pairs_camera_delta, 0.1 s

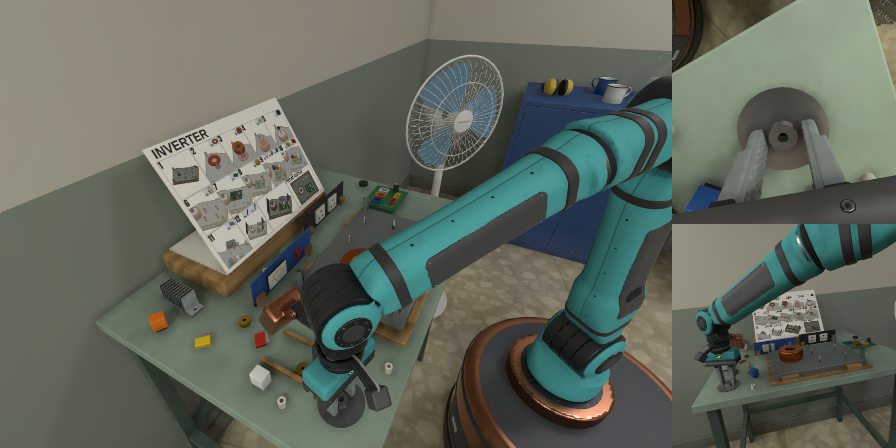R 7 284 547, 1 81 58, -68 43 -59, 32. Base. Camera 1385, -1 -82 -58

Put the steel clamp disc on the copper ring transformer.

position x=+1 y=+0 z=+0 grip=-20 | base forward=+0 left=+0 turn_left=+0.0
